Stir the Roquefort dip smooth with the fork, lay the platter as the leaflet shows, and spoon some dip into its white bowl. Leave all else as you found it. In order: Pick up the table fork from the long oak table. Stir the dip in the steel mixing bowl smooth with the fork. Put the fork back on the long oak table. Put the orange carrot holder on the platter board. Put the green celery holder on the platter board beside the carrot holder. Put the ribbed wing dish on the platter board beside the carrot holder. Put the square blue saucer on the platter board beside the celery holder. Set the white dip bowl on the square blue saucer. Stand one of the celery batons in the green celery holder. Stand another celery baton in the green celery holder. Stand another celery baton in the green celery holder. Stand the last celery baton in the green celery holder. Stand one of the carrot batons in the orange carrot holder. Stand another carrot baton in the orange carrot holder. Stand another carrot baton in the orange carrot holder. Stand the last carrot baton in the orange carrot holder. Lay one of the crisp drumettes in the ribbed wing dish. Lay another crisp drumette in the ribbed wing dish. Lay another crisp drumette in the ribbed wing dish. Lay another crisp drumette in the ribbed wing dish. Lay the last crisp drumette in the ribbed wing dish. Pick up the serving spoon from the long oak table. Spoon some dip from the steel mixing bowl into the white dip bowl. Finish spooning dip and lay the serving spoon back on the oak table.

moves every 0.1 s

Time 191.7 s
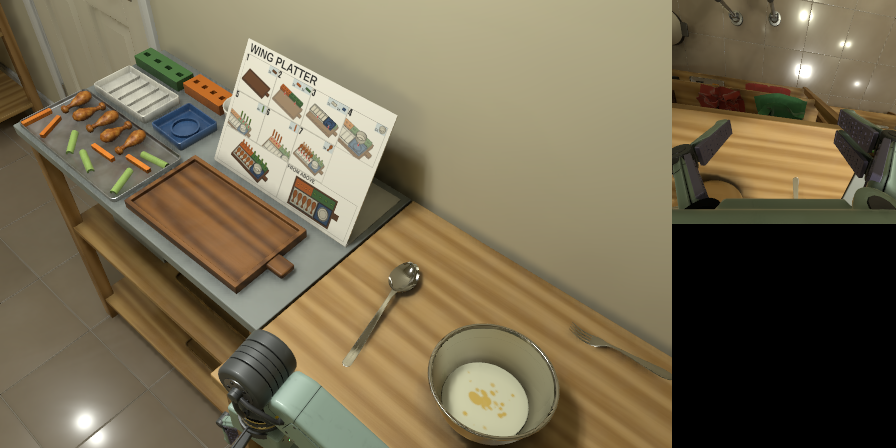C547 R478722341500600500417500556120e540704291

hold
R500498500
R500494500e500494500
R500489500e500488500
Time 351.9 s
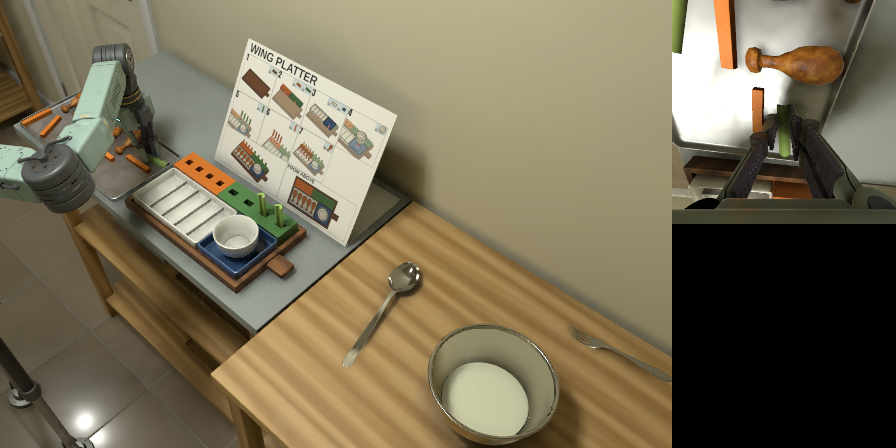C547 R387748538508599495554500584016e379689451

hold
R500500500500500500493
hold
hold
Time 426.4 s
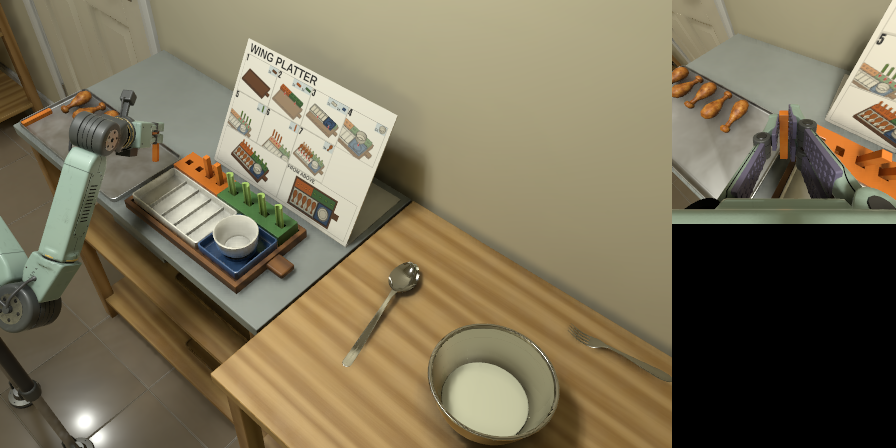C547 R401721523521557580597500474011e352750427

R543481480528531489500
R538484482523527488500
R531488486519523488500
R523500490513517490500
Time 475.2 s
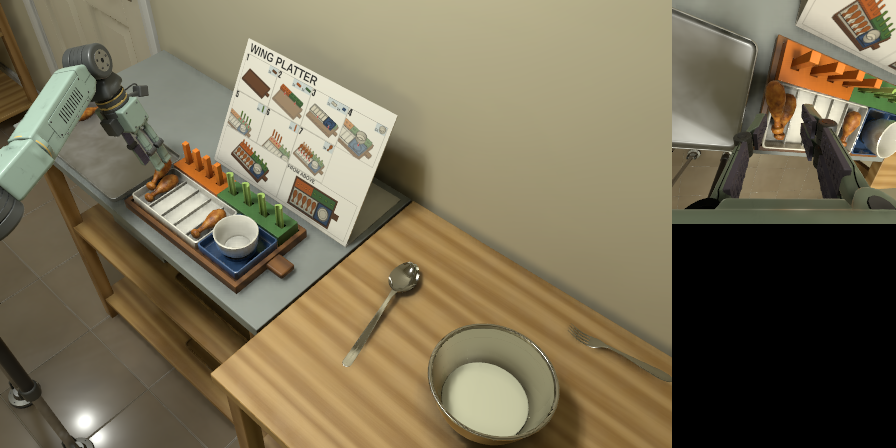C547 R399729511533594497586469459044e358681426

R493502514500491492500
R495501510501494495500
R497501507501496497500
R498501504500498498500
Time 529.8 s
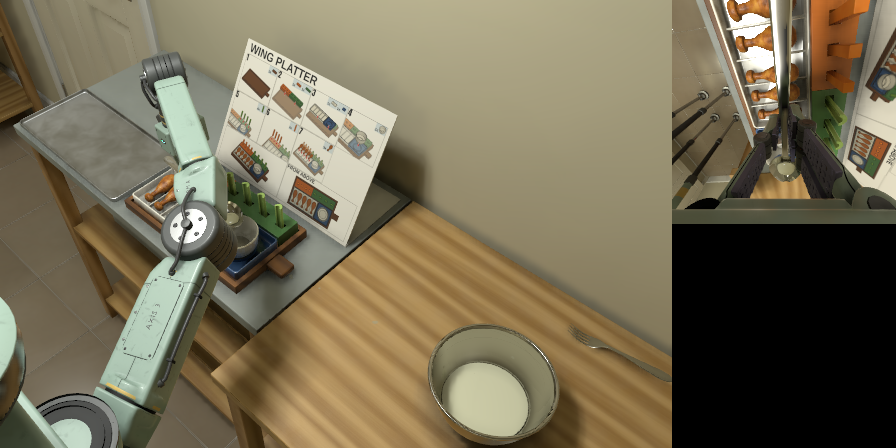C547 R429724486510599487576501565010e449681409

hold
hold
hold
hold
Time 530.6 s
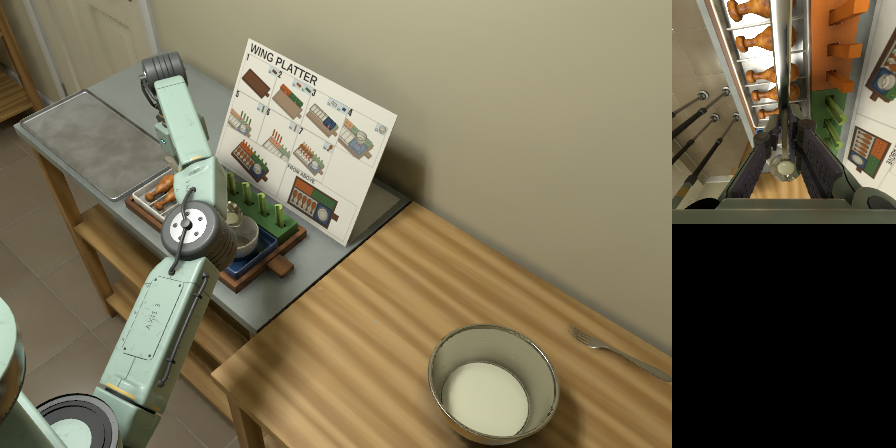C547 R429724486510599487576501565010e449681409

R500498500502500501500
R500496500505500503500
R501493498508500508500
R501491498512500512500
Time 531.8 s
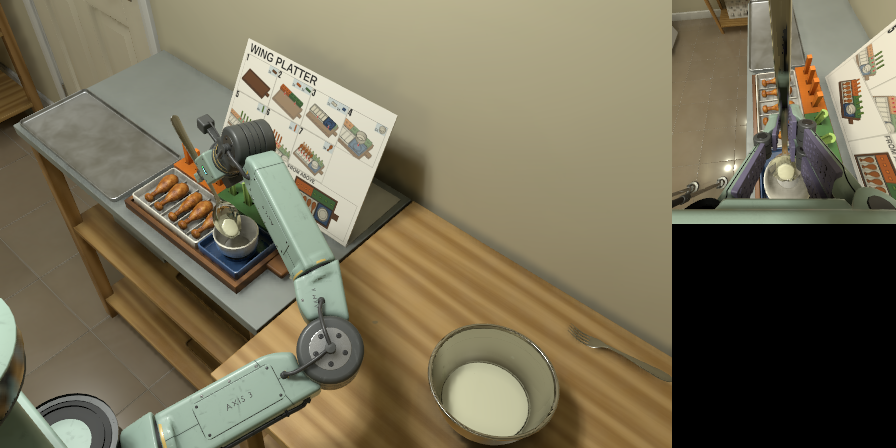C547 R438707475452570552575503566010e500698366

R511487488514499512500
R508490491510499509500
R505494494507500506500
R503497497504500504500
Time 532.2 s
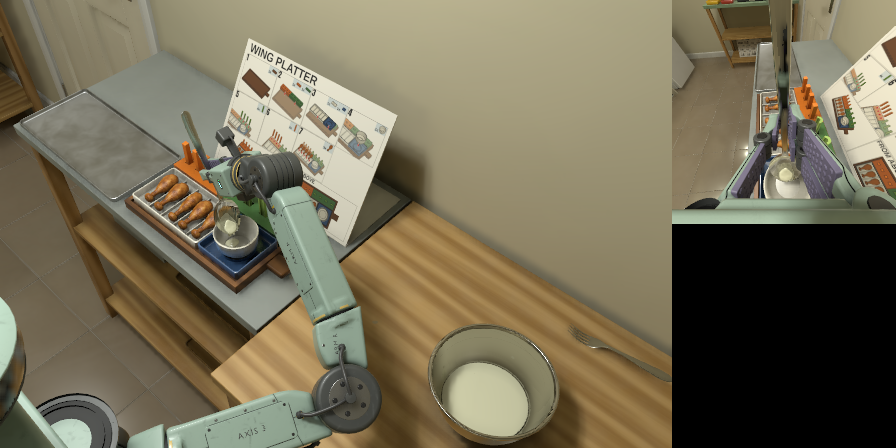C547 R442703471443553562574503567010e504710356

R501498498
hold
hold
R500501501
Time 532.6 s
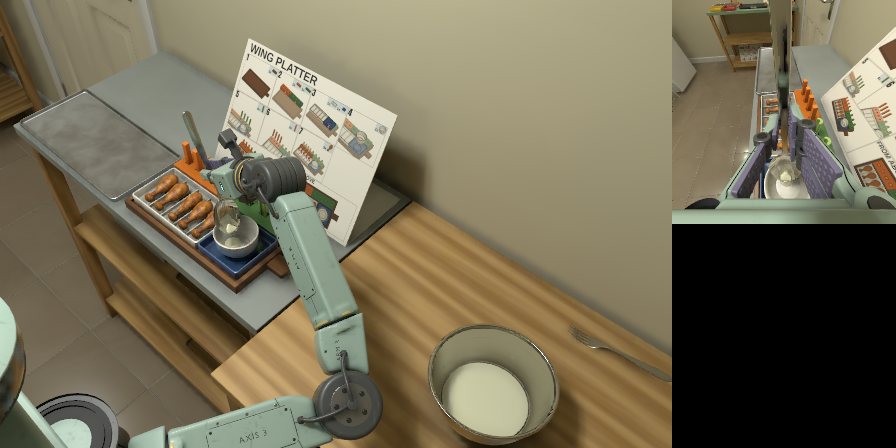C547 R442703470441552562574503567010e505711356

R498503503498500498500
R496505505494500495500
R491509509488500490500
R487514514483500485500
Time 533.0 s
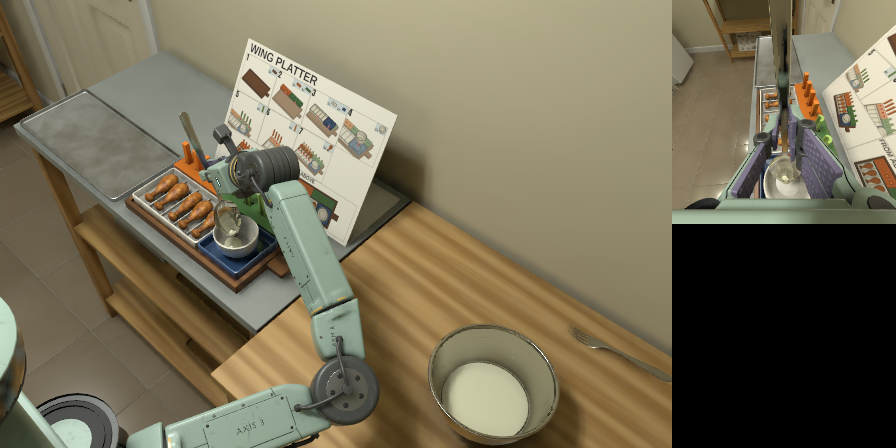C547 R440705473445561557574504567010e503704360

R482519519477500480500
R481521522473501476500
R480521523473501474500
R480522522472500473500
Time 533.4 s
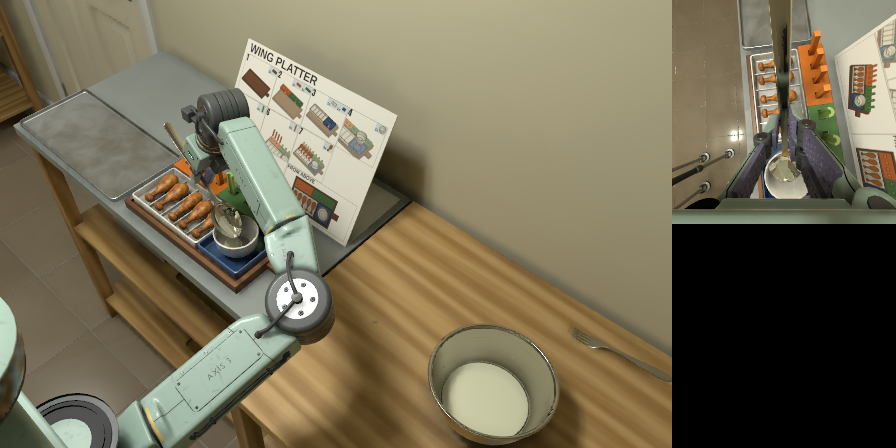C547 R432714481471591529575504566010e485683384

R486523516473500473500
R495522507475500476500
R509518494480501481500
R523513484485501486500
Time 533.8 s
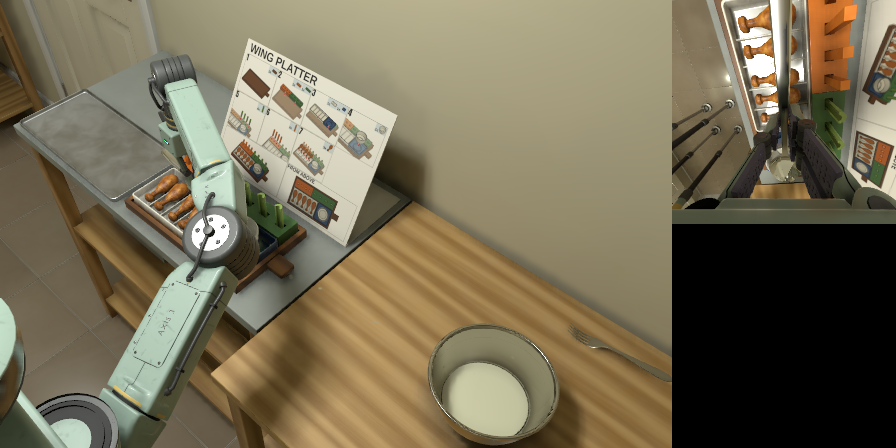C547 R430723484504600493576502565010e457678405

R540505473493502492500
R550500465497503498500
R556497461499503500500
R556497460499503501500
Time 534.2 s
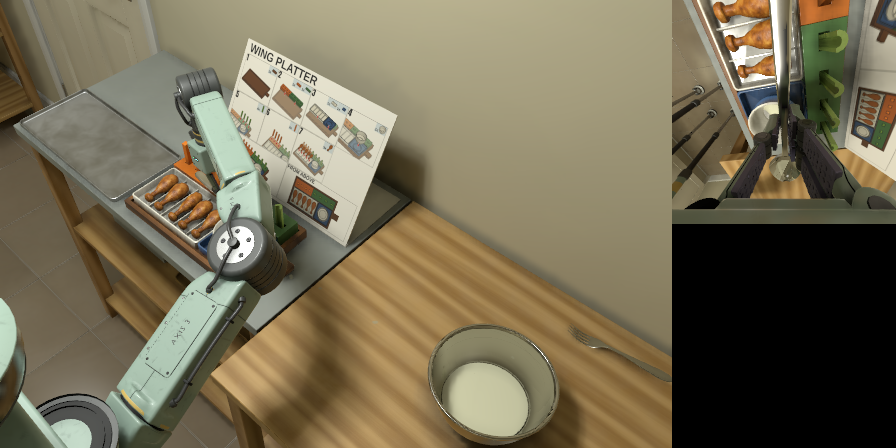C547 R450723471510599487579500562010e471676394

R556496461500504501500
R557496460500504500500
R555496461499503500500
R556497461499503500500
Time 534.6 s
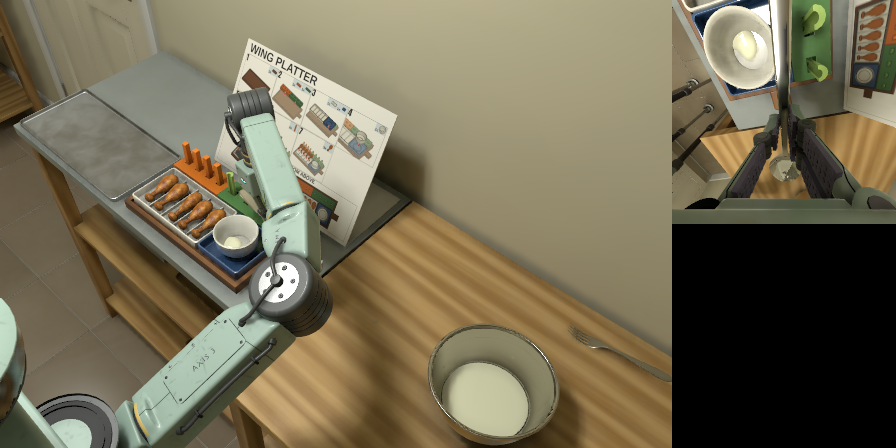C547 R474722455510599487582500558010e487673375

R556496461499504501500
R556496461499504501500
R556496461500503500500
R555497462500503499500
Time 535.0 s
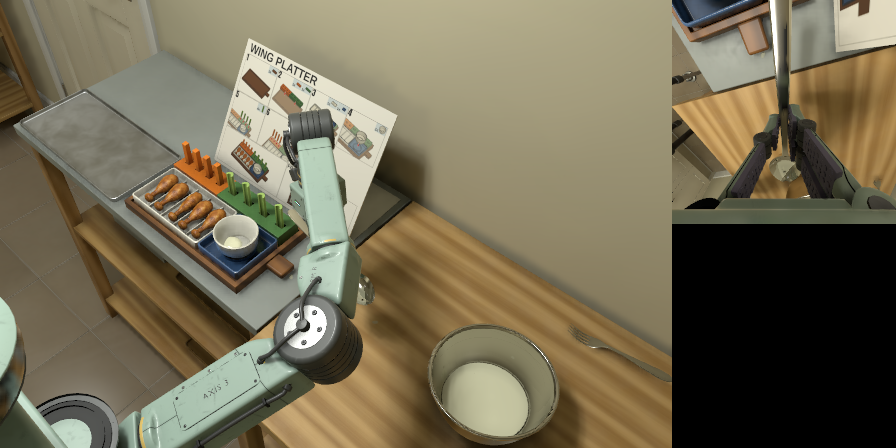C547 R498720438508599486584501554010e496673357

R554497462499503500500
R555497461499504500500
R556497461500504500500
R557496461500503499500
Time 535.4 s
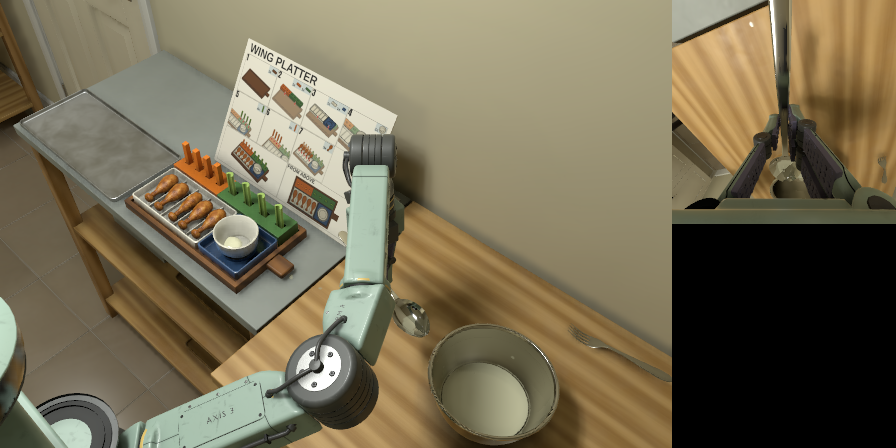C547 R522719422507599486587501549010e500674343

R556496462500503499500
R554497462500504499500
R552502463
R547505467501503500500
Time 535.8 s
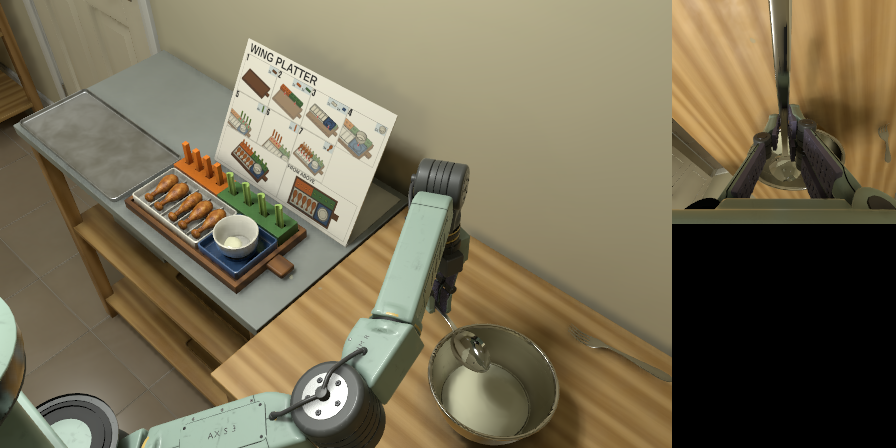C547 R546718406506599486589501545010e502676335

R527500484507502503500
R507491500514501506500
R497484507515500507500
R496484506513500507500
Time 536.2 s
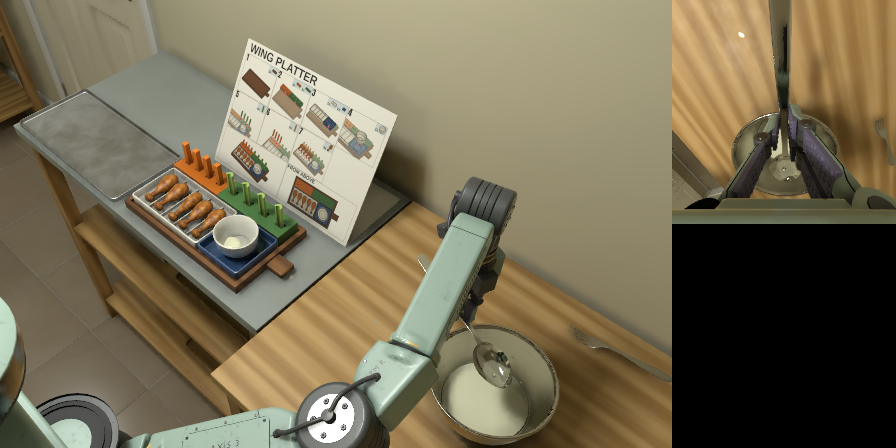C547 R552716403498600502590501543010e503678330

R498488505510500505500
R499492503507500503500
R499494502504500502500
hold
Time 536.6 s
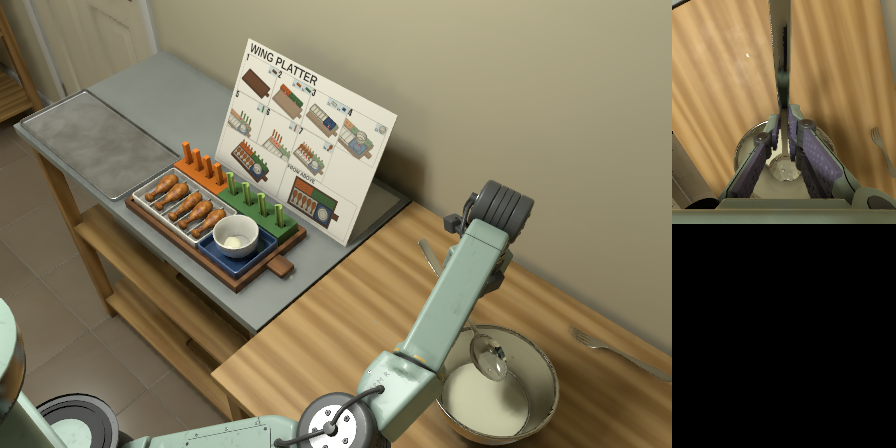C547 R552712404492599513590501543010e504679328

hold
hold
hold
hold
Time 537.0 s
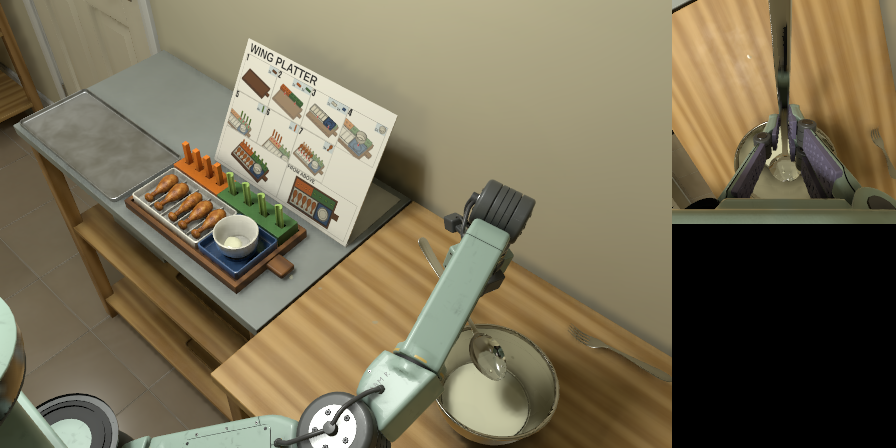C547 R552712404492599513590501543010e504679328

hold
hold
hold
hold
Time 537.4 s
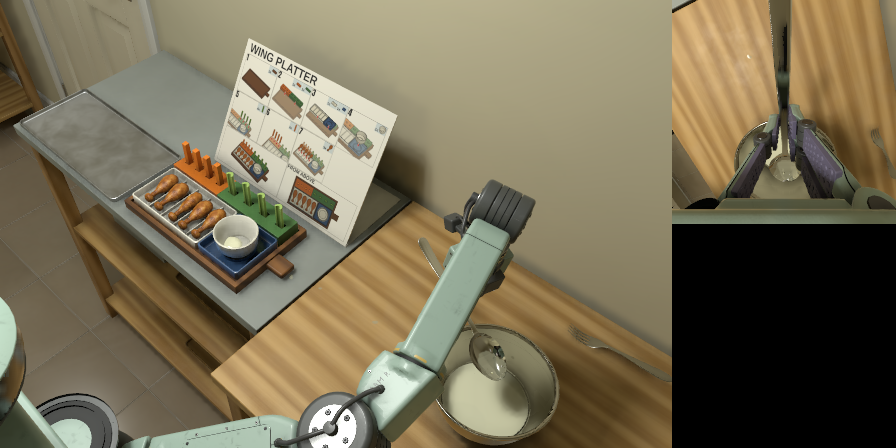C547 R552712404492599513590501543010e504679328

hold
hold
hold
R500500499502500501500
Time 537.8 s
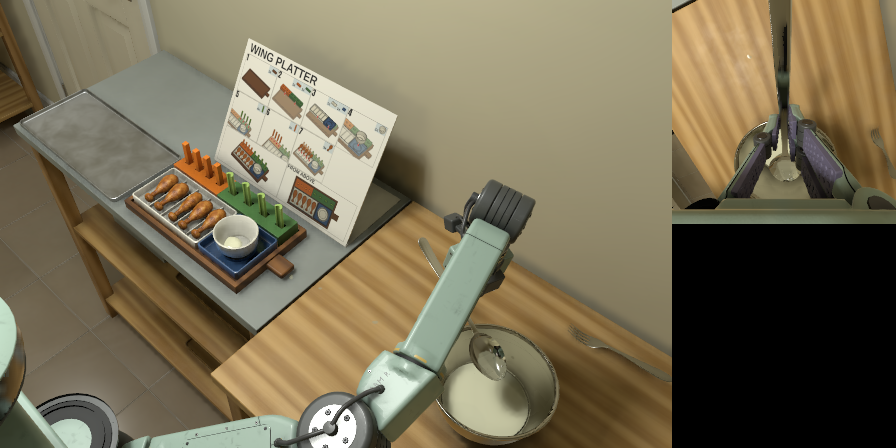C547 R552712404492599513590501543010e504679328

R501500498505500503500
R502501497509500505500
R502502495514500507500
R503502493519500509500
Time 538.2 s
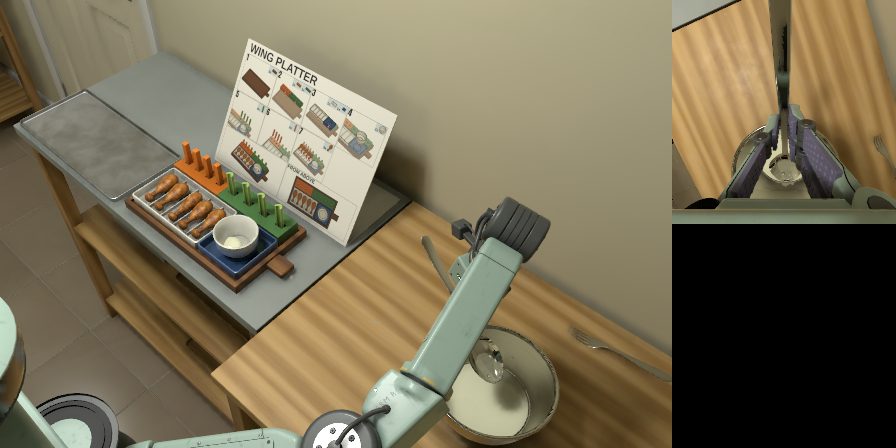C547 R552712403485595526590502544010e505684323

R504502492522500511500
R504502492524500512500
R504501492523500512500
R503501493520500510500
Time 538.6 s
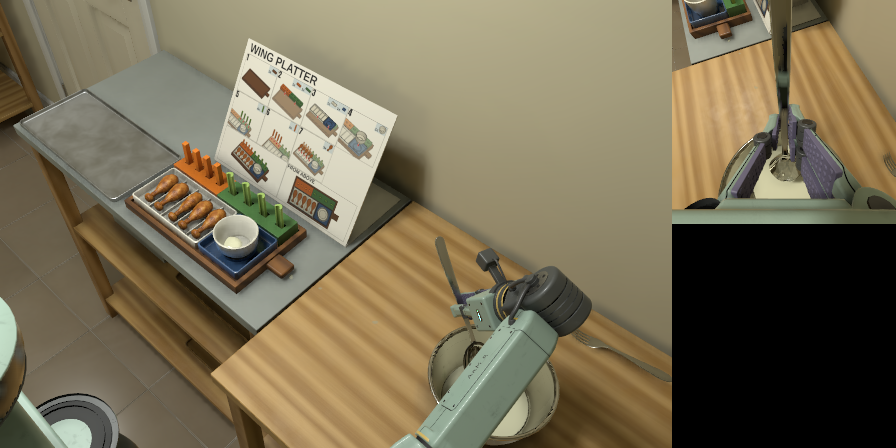C547 R554713400470578555590503544010e506697312

R503503494516500508500
R502509496511500506500
R501515498507500504500
R500515500
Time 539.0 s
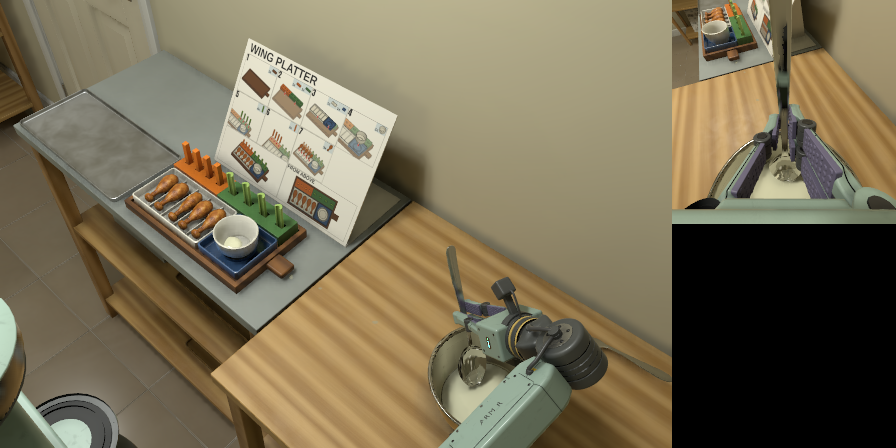C547 R555716398464563568589503545010e506707308

R501513499499500499500
R503515494488500494500
R505520488477500488500
R507524484471500485500
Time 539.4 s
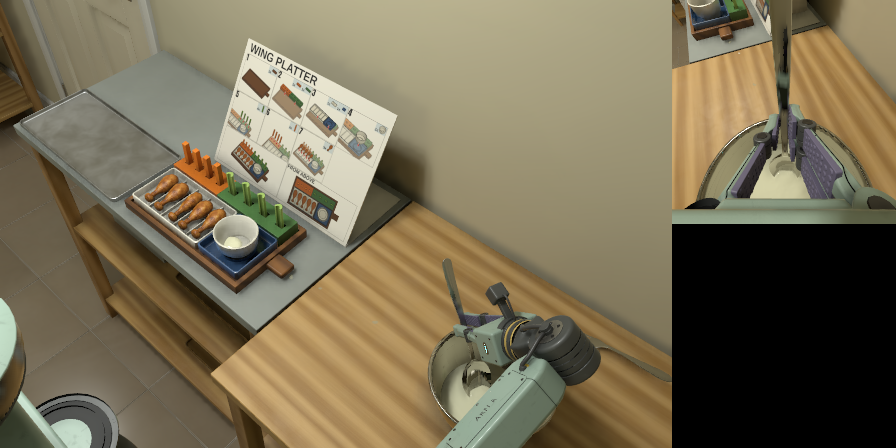C547 R556723395470576557589502545010e506704308

R509523482471500486500
R508513486472500487500
R504499493473500486500
R499488500471500485500
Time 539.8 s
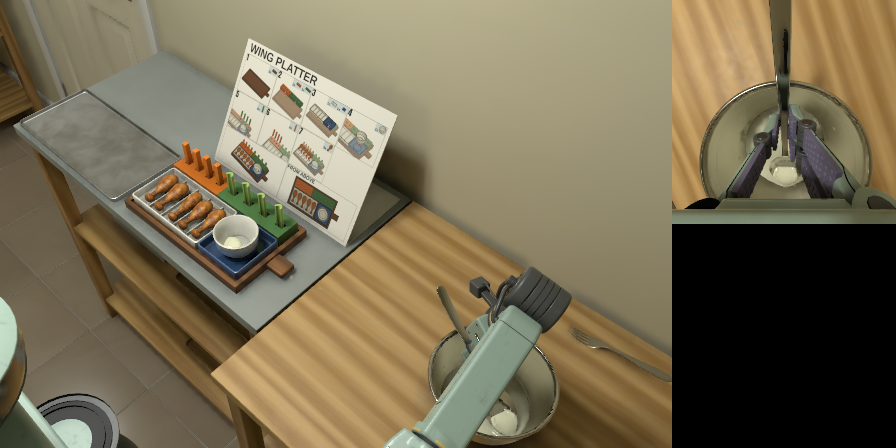C547 R559729390488597520590502544010e506692314

R497484506472500486500
R495482510479500489500
R495483511488500494500
R497489507495500497500
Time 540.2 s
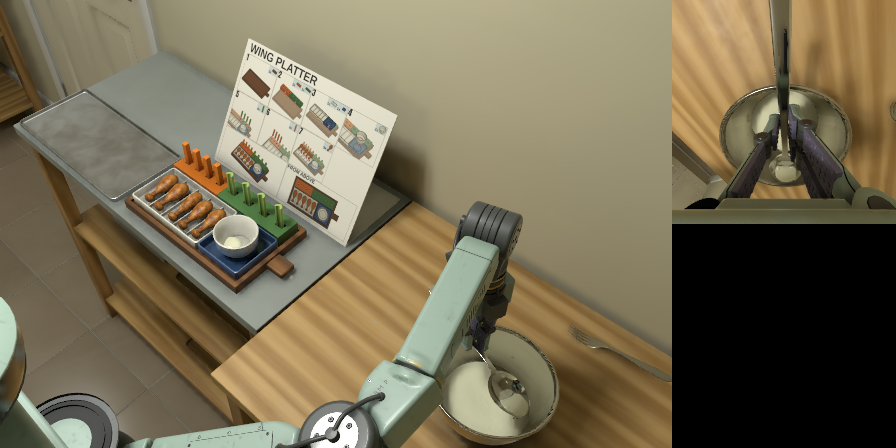C547 R557722393504599490590501543010e504680327

R499495503498500499500
R499498501
R499498500499500500500
R500499500498500499500
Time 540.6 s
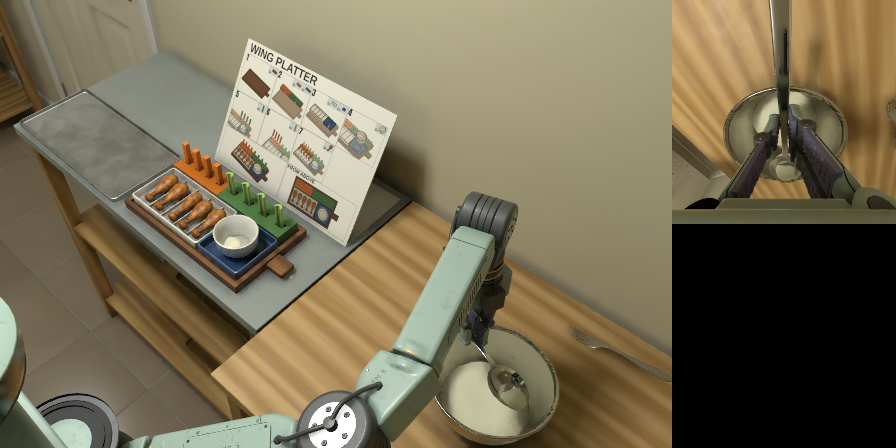C547 R557721393505599488590501543010e503679328

hold
R500500500498500499500
R499500500498500499500
R495501505
